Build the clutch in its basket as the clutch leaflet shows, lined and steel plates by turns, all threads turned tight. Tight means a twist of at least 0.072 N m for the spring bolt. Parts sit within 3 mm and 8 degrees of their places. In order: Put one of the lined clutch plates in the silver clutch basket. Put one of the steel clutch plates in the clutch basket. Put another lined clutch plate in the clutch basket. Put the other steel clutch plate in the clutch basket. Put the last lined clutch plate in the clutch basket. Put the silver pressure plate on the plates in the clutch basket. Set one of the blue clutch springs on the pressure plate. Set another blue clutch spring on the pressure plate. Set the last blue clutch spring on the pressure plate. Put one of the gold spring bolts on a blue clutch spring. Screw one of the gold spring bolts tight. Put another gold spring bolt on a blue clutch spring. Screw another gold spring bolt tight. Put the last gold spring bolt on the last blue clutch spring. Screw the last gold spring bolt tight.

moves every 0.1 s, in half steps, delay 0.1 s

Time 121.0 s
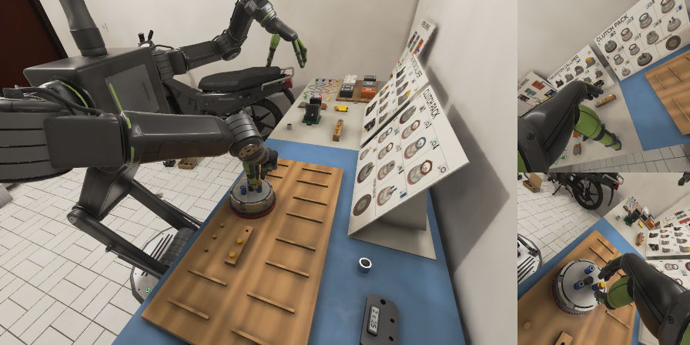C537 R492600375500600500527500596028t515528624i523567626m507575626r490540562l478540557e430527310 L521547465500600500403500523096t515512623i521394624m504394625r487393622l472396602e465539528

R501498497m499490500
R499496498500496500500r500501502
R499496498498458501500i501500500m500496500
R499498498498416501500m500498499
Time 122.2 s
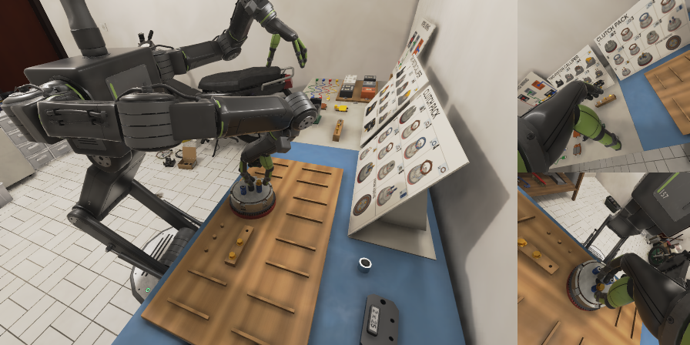C537 R493600375500600501401500513023t515528625i524566626m506565625r490540566l479539560e454537340 L521547465500600500403500523096t515512623i521394624m504394625r487393622l472396602e465539528

R497498499497382499500e511474541
R497498499497382499500
R497496499497382499500
R497496499497384499500
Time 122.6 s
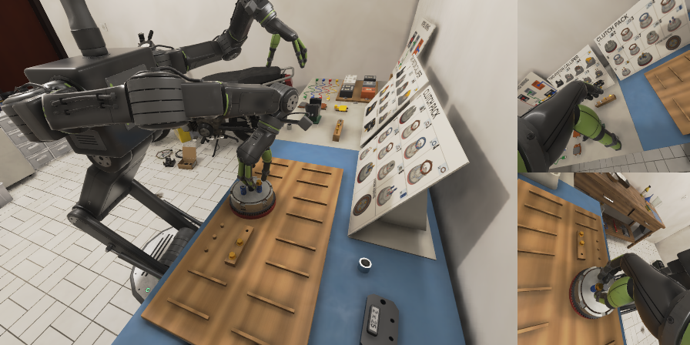C537 R493600375500600501427500432023t515528625i524566626m506565625r490540566l479539560e456532348 L521547465500600500403500523096t515512623i521394624m504394625r487393622l472396602e465539528

R497498499497384499500
R497498499498384501500
R497498499498384501500e474460457
R496498498500384500500
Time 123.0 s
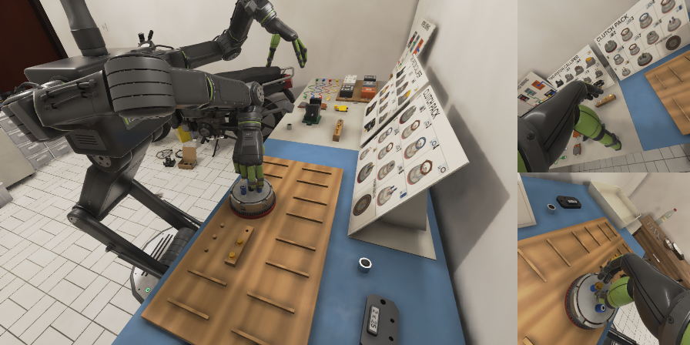C537 R493600375500600500505500400023t515528625i524566626m506565625r490540566l479539560e453525343 L521547465500600500403500523096t515512623i521394624m504394625r487393622l472396602e465539528

R496496498500384500500
R496496498500384500500
R496498498499384498500
R496498498500384500500e436496415
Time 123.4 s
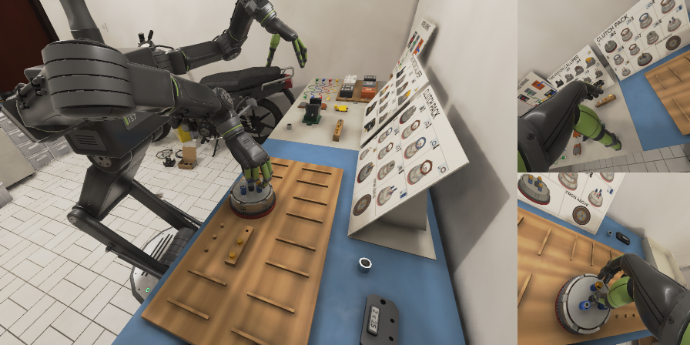C537 R493600375500600500580500440023t515528625i524566626m506565625r490540566l479539560e444519329 L521547465500600499403500524096t515512623i521394624m504394625r487393622l472396602e465539528

R498498497500388500500
R498498497500394500500e441498441
R499498496501422497500
R502496496501462497500
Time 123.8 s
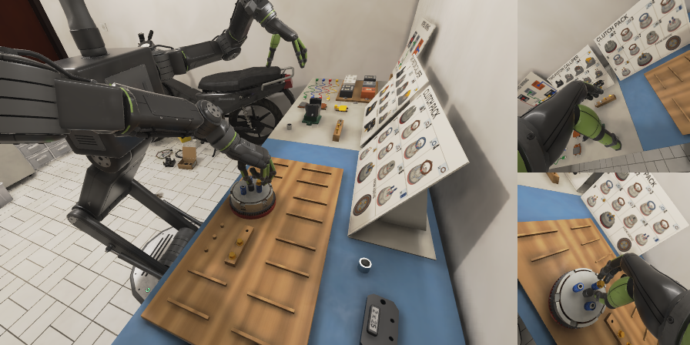C537 R492600375500600499599500516023t515528625i524566626m506565625r490540566l479539560e431518314 L521547465500600500403500523096t515512623i521394624m504394625r487393622l472396602e465539528

hold
hold
hold
Rt500506499i500494499m500495500
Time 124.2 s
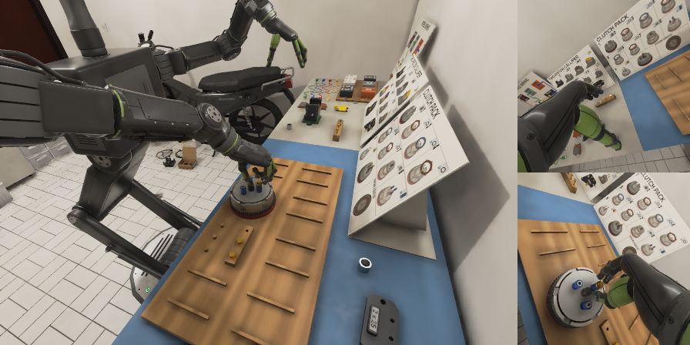C537 R493600375500600499597500525023t515528625i524566626m506565625r490540566l479539560e429518312 L521547465500600500403500523096t515512623i521394624m504394625r487393622l472396602e465539528

hold
Rt500506500i500494500m500495500
Rt500504500i500496500m500495500
Rt500504500i499495500m500498500
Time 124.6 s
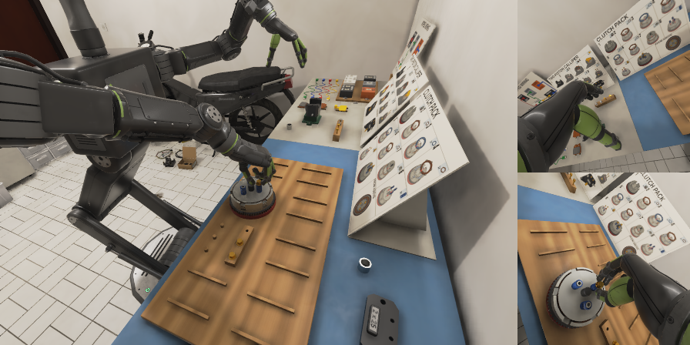C537 R493600375500600500597500525011t515534624i524560625m506560625r490540566l479539560e429518311 L521547465500600500403500524096t515512623i521394624m504394625r487393622l472396602e465539528

Rt500504500i499500500m500501500
Rt500504500
Rt500502499i500497499m500497499
Rt501507497i499492498m500493498r500500499l500500498
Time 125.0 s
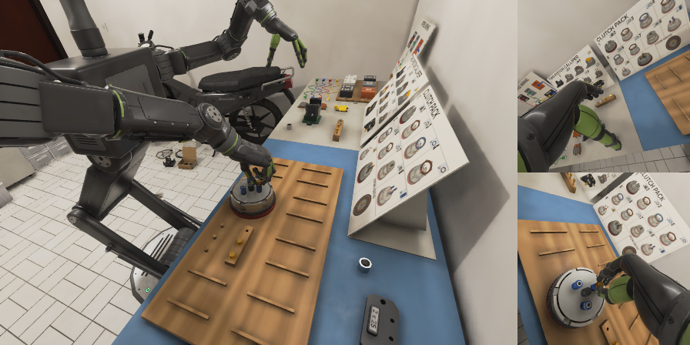C537 R493599375500600500597500525008t515537625i524560626m506561626r490540566l479539560e429518311 L521547465500600500403500524096t515512623i521394624m504394625r487393622l472396602e465539528

Rt501513495i498489497m499490496r500500497
R497498499501522502500i498491497l501500497
R496500501501564502500t501515495i498491497m500490496r500500497
R496500501500594500500r500500497l501501497e552500549
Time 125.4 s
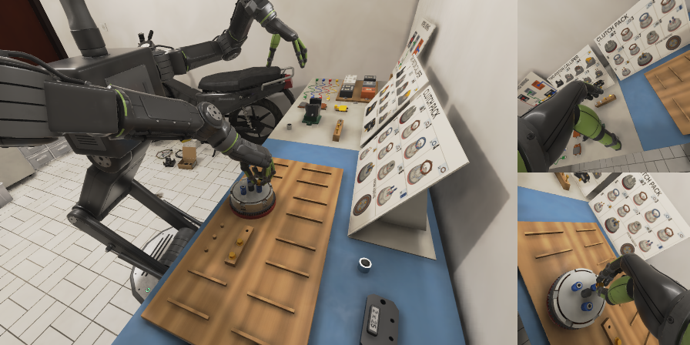C537 R493600375500600500599500512005t515538624i524557626m505558625r490540563l479539557e429518312 L521547465500600500403500523096t515512623i521394624m504394625r487393622l472396602e465539528

R497500502502608499500
R498500501502616499500m499490495r500500497l500500498
R498500501501618502500m499491496l500500498e564508587
R499500498501618502500m499491495r500501497l500501498
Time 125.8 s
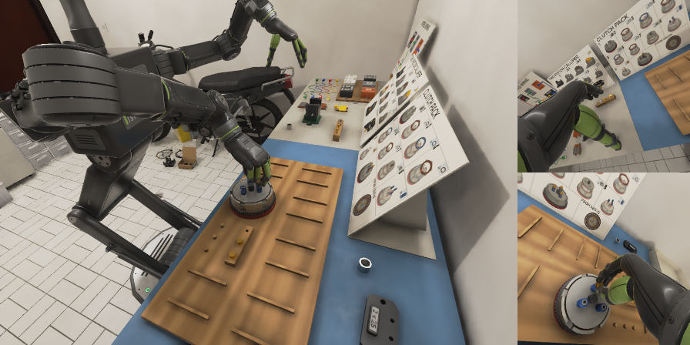C537 R493600375501600500577500436004t514538624i524556626m506559626r490540560l479540554e442519325 L521547465500600500403500523096t515512623i521394624m504394625r487393622l472396602e465539528

R498500497500616500500
R498500497500616500500
R498500497502616499500t503515494i498493497m501492496r500501499l500501499
R497500495502618499500
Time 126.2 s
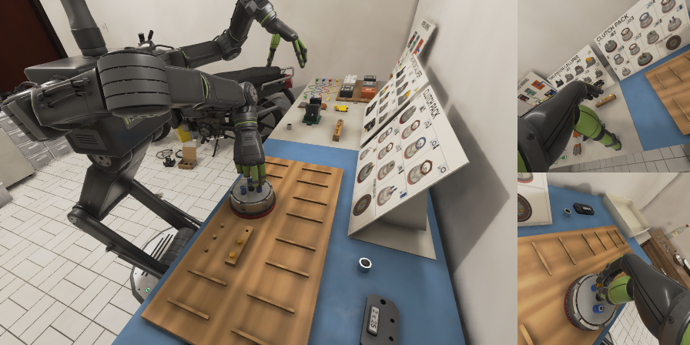C537 R493600376500600500501500400004t514538624i524556625m505558625r490541557l479541552e452524341 L521547466500600500403500523096t515512623i521394624m504394625r487393622l472396602e465538528

R497500495503618501500e518524541
R497500495503616501500m500493497r499501499e512516533
R497500495502616499500
R497500495502618499500
